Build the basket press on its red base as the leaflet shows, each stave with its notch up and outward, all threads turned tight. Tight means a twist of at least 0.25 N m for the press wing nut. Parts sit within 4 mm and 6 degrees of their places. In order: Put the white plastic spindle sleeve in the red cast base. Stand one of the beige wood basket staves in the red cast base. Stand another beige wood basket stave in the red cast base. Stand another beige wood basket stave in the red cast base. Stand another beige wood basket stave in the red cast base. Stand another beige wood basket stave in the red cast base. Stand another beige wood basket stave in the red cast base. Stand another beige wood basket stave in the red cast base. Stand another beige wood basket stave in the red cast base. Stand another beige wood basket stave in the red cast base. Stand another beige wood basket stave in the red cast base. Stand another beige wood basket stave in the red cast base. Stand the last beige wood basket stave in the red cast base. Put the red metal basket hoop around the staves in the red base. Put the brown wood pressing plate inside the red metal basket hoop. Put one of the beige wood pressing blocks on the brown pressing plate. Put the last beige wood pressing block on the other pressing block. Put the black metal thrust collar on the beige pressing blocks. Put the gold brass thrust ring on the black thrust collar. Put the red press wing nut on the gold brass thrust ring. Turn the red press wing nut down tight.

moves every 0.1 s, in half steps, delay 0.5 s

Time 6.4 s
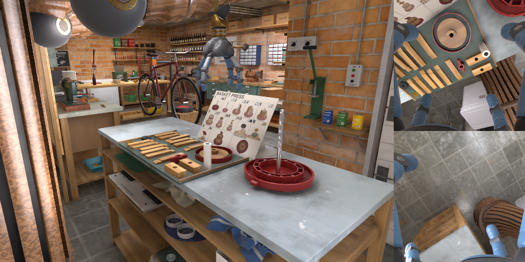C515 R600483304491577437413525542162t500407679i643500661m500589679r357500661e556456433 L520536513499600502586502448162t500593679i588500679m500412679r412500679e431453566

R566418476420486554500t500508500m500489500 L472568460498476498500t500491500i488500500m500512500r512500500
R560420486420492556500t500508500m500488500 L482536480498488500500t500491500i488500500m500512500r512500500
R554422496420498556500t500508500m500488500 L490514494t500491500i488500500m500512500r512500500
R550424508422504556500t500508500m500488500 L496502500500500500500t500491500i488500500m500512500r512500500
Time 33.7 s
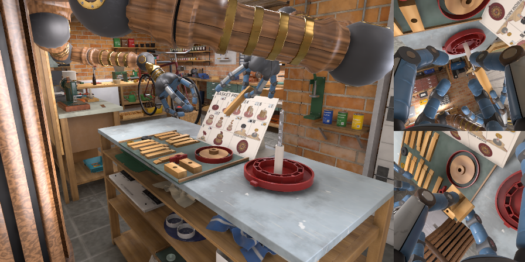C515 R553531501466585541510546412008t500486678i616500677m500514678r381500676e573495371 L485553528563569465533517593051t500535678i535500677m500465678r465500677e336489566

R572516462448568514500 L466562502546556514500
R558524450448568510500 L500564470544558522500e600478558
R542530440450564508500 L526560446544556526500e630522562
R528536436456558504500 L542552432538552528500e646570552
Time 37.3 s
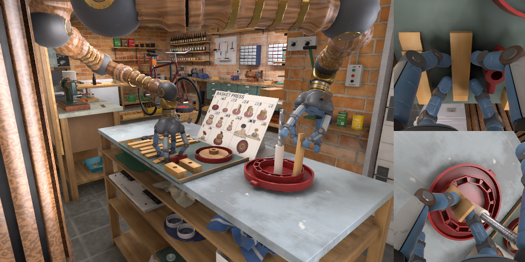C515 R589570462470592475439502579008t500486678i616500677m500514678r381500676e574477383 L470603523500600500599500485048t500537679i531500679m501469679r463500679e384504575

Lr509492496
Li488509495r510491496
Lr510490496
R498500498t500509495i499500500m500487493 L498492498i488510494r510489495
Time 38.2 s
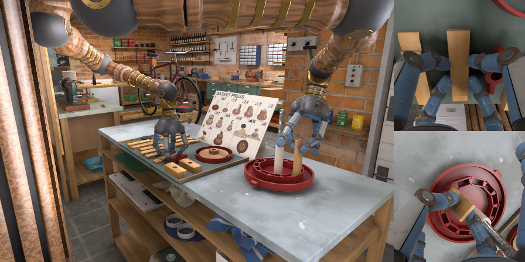C515 R587574461473594478439501579008t500486678i616500677m500514678r381500676e574478380 L470603523500600500599500485039t500531677i528496676m504472676r471503676e384504575

R496436498t500494500i505500497m500506500r495500497 L506392500432426480500
R500402498t500493500i516500491m500506500r485500491 L512390500426426488500i489514495m490513494
R502376498502498502500i521500487r480500487 L522394496428428494500
R498374498514488502500i521500486m500503501r481500487 L538406490434430498500
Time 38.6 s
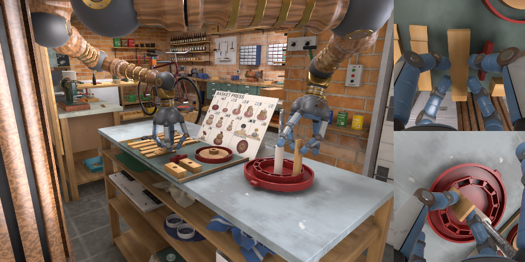C515 R587574460473594478439501579013t500484679i617500677m500516678r381500676e574478380 L472585523515598491598486512040t500531677i528496676m504472676r471502676e367502574

R490388500530478500500i515500489m500502501r486500490 L556422482442432500500
R482406502540464500500i509500493r492500493e496482430 L572440474452436502500
R474422508548450502500i505500496r496500496 L584454466460442504500t501492496i488513494m489512494
R468438514552438500500r497500497 L596468464466446504500e570540506
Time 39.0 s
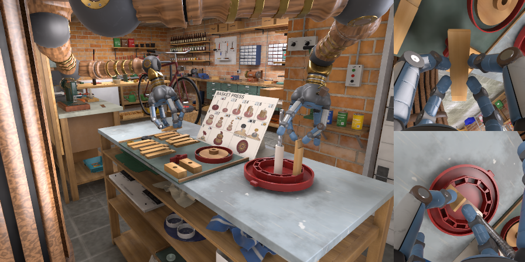C515 R587554460474594479439501579025t500477679i630500670m500522678r369500669e574466378 L475560521539582459574499568040t500531677i529497677m504472677r471502676e345513564

R464448518556428494500r495500496 L606476462470448502500t501492496m488512494
R458454522560422488500i501500499r495500496 L596482466472456502500t501492496
R454454524560420482500r496500496 L574486472470466502500t501492496
R450458526558418476500r499500499 L544490482476480500500t501492496m487512494
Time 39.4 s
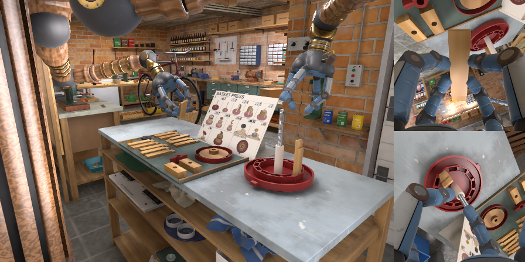C515 R584535462477597496423485562027t500476679i645500659m500523679r357500660e573460362 L488547518557568455538527588040t500531677i529497677m504472677r471502676e348520562

R446466530554418470500i502500498r499500499 L514496492490492500500t502492496
R442478534548420466500i502500498r497500497 Lt502492496
R440488536542420464500e498572508 L496500500500498498500t502492496
R438496540538420462500 Lt502492496m486512494
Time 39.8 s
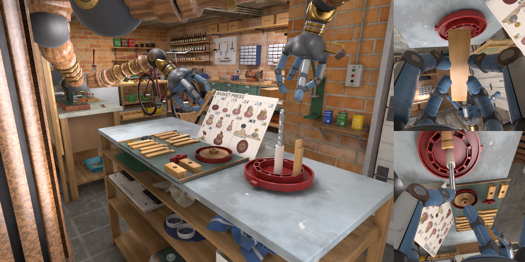C515 R576524468478595524403477502027t500476679i645500658m500523679r355500658e571470347 L510542511569561462505548587040t500531677i529497677m504472677r471502676e365529562

R436504542536422458500i503500497 Lt502492497
R434506540534424456500 Lt502492497
R434506538530424458500 Lt502492497m487511494
R434506540528426458500 Lt502491496
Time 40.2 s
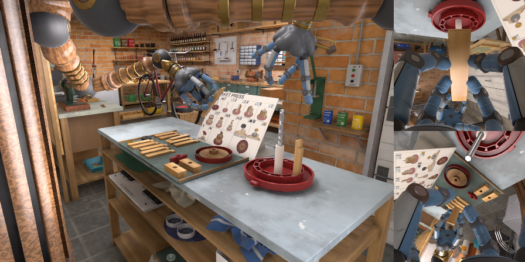C515 R565517475478586545420511440027t500476679i644500659m500523679r356500660e570484343 L514541509571559462500555584040t500531677i529497676m504472677r471502676e367531562

R434506542528426456500 L498498500t502491496
R434508540526426456500 Lt502492496
R436508540526428456500 Lt502492496
R444506536526438462500 Lt502492496
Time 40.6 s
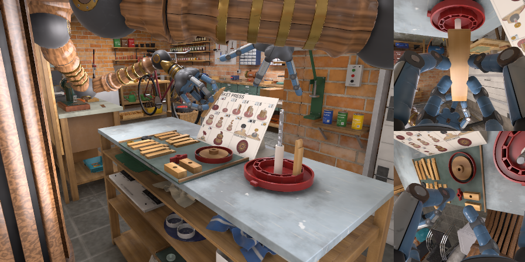C515 R551518485475581553477548415027t500476679i644500660m500523679r357500660e570493349 L514542509572558462500555584040t500532677i528497676m503472677r471502676e367531561

R456502526526454470500 Lt502492496
R472500512518472480500 Lt502492496
Lt502492496
Lt502492496
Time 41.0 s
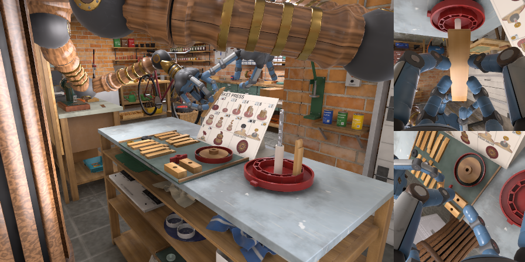C515 R537520494471580553542561432027t500476679i644500660m500523679r357500660e571497360 L514541509572558462500555584040t500531677i528497676m503472676r471502676e367531562

Lt502492496
Lt502492496m487512494
R494504502502500500500 Lt502492497
R488512506504498498500 Lt502492497
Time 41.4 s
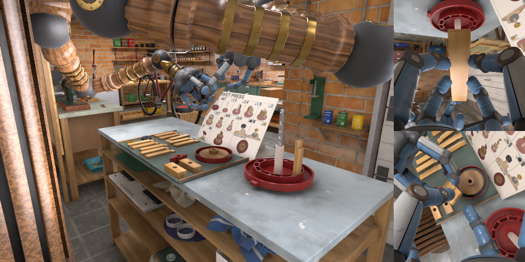C515 R529520500471577556571557459027t500476679i644500660m500523679r357500660e571499364 L514541510572558462500555584040t500531677i528497676m503472676r471502676e367531562

R480528510506498498500 Lt502492496
R470542514i502500498m500499500r497500497 Lt502492496
R470544514504500500500t500501499m500498499 Lt502492496
R474538512502500500500t500504498i501500499m500493497r499500499 Lt502492496
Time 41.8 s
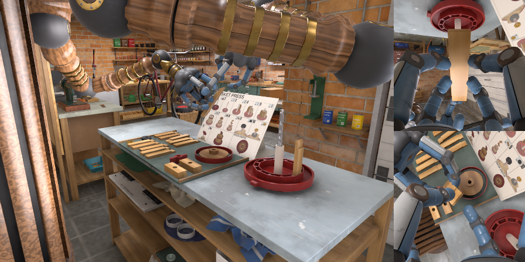C515 R529520500470577557571558459027t500476679i644500660m500523679r357500660e571500363 L514541510572558462500555584040t500531677i528497676m503472676r471502676e367531561

R484524506t500502500i503500497m500497500r497500497 Lt502492496
R492508500t500503501m500496501 Lt502492496
Rt500502501 Lt502492496
Rt500504500m500496500 Lt502492497
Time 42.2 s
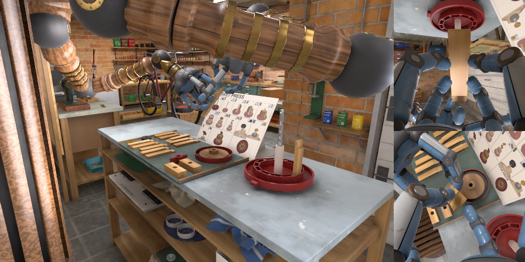C515 R524528503470575559572558461027t500476679i643500660m500523679r357500660e570506365 L514541509572558462500555584040t500531677i528497676m503472676r471502676e367531562

Rt500505500m500494500 Lt502492497
Lt502492497
Rt500504501m500495500 Lt502492496
Rt500501499m500496498 Lt502492496
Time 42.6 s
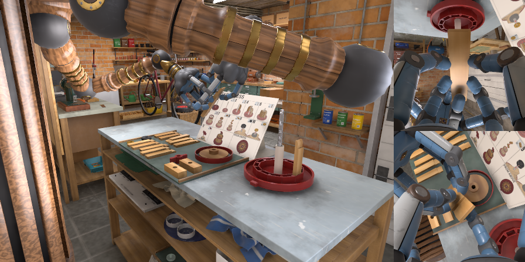C515 R521532504470575559571559462020t500480679i642500661m500519679r358500661e569508366 L514541510572558462500555584040t500531677i528497676m503472676r471502676e367531562

Rt500506496i501500499m500489493r498500499 Lt502491496
Rt500510493i497500502m500483489r503500502 Lt502492496i489510494m490511494r510491495
Rt500511493i493500505m500483489r507500506 Lt501496498i495504497m496505497r505496498
Rt500512493i492500506m500482489r508500506 Lt500501500i500501500m499500500r500500501
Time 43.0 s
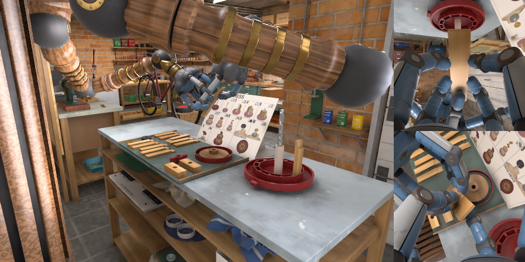C515 R522532504470575559571558462012t500484679i642500661m500515680r358500661e569508366 L514541510572558462500555584040t500532677i529497676m503472676r471502676e367531561

R498498498i495500503m500482489r508500506 Li501501500m500499500r499500500
Ri499500501r508500506 Lt500502500i502501500m499498500r498499500
Ri501500500r508500505 Lt500502500i502501500m499498500r497499500
Rr508500505 Lt500503500i503501500m499497500r496499500
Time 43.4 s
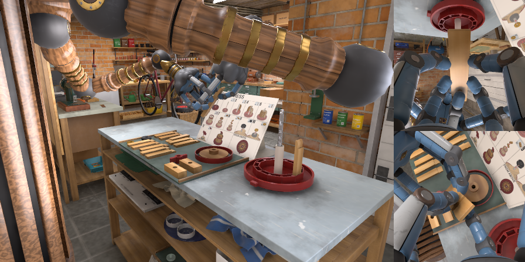C515 R521532504470575559571558462009t500485678i636500666m500513679r360500663e569508366 L514541510572558462500555584040t500531677i529496676m504472676r471503676e367531561

Ri501500499r503500502 Lt500509501i510503501m497489501r490498501
Ri498500501r505500502 Lt500509502i511504502m496488502r491498502
Ri496500502r504500502 Lt500506501i509503502m497491502r492498502
hold
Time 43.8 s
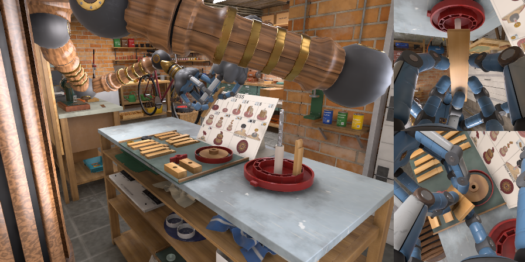C515 R521532504470575559571558462008t500485678i628500671m500513679r369500670e569508366 L514541510572558462500555584045t500534677i531496676m504469676r469503677e367531561

Ri495500502r505500502
Ri495500502 L498498498r500499500
R526498492490510508500i495500503r504500502 L484492510504504500500t500496500i496500500m499504500r504499500
R566498480474528520500i494500503r504500502 L462484528510508500500
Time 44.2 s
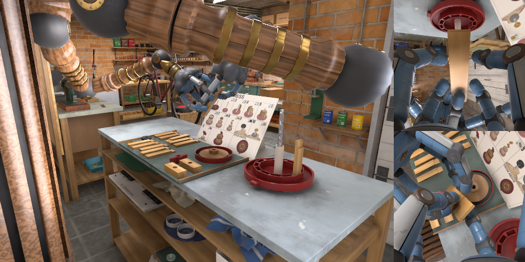C515 R521532504470575559571558462008t500485678i627500672m500513679r377500674e569508366 L514541510572558462500555584064t500543679i541499678m501459678r460501678e367531561

R592494476462542528500 L456502548524518498500
R596492480456550532500 L464538564544534496500t500499500r502500499
R596492484452556532500 L472562574556544496500r501500500
R596490486450560528500e514436538 L476570576558550496500t500499500i497500499m500503499r504500499
R594490484450560524500e512434546 L474568578556552498500t500494498i490500497m500510497r510500497
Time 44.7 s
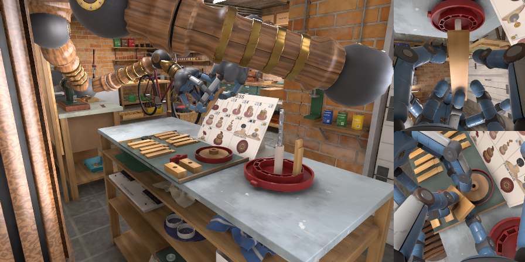C515 R526532503470577556566559454008t500485678i621500675m500513679r382500676e570505365 L511540511571559462501553585062t500541678i541500679m500459679r460500679e363528562

R594492482448562518500e508434546 L470566578554554500500t500489496i484500494m500516494r516500494
R594492480448566514500 L468566578554556500500t500500501i500501500m500500501r499500500
R594500476446570510500 L468568582554562502500i507500503m500493503r492500503
R592514470444574506500 L468572582552566508500
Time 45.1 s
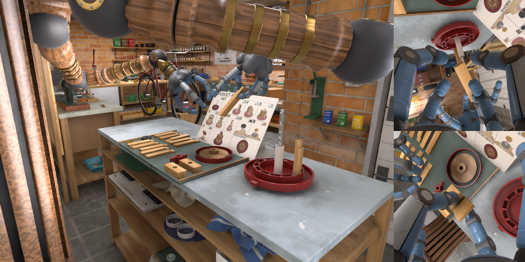C515 R547531498469586540526548416008t500485678i617500677m500513679r384500677e573493369 L504550526564569466527521594057t500539678i538500678m500462678r462500678e357519566

R586526462444576500500 L470572580550566516500i506500502
R580540456446576496500 L472572574550566522500t500501500
R572552448446576492500 L474570566546566530500
R564562440446574486500 L476564558542564538500
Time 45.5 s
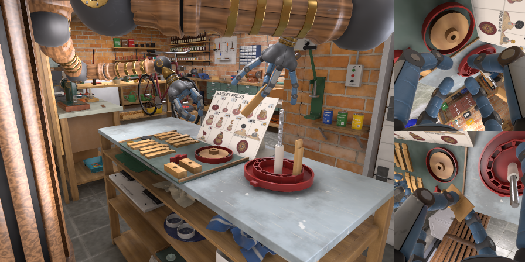C515 R569530494470593519475512404008t500485678i617500677m500513679r384500677e574479379 L497566544551581472565485575043t500533677i529500675m500471676r471500675e357509569

R558568438446574480500 L480548546532554536500e602462516
R550572442448574474500 L486530532522538528500
R522574462450570470500 L490516516512520518500
R490574486452566468500 L494502504506506508500
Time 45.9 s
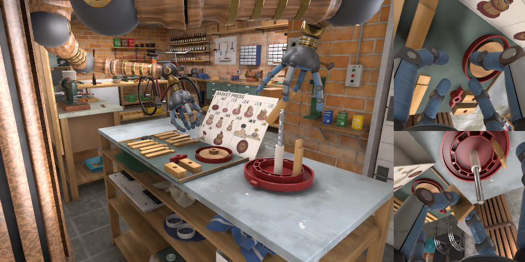C515 R587538485472596496426476437008t500485678i617500677m500513679r384500677e573471389 L490583563528595484594477525055t500537679i537500679m500463679r463500679e369497575

R472564504462552470500
R468548510472536476500 L498498498
R478528506484520486500
R490510500494506494500
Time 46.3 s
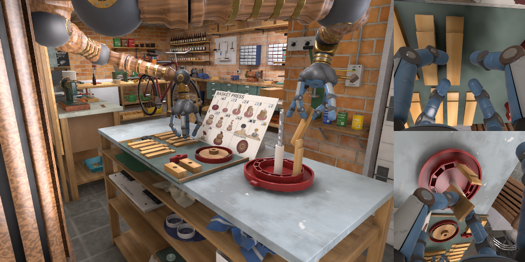C515 R600553472476593472403475499008t500485678i617500677m500513679r384500677e572473399 L485593573502600498599498487055t500538679i538500679m500463679r463500679e384491577

R498500496
hold
hold
hold
